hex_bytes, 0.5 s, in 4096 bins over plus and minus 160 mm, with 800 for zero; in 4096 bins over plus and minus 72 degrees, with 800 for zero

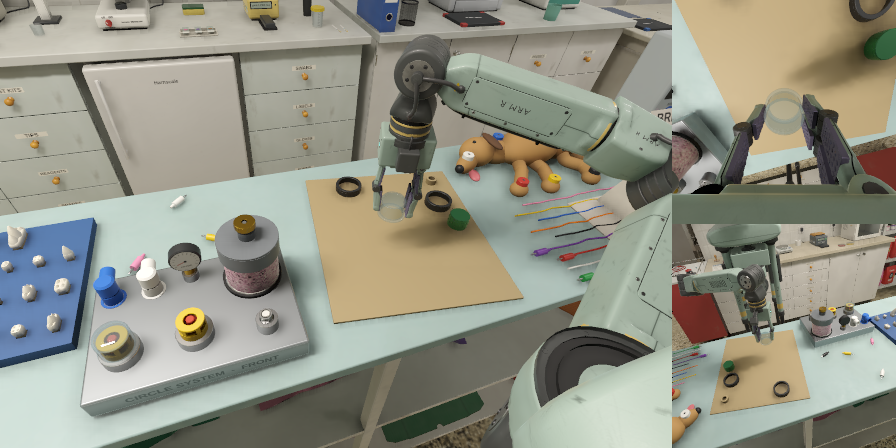R 129 434 517, 0 100 1, 100 0 -5, 46. Base. Camera 558, 4 69 72, 100 -5 0

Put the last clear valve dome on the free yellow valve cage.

31E4EF6B3800800800A20800800800
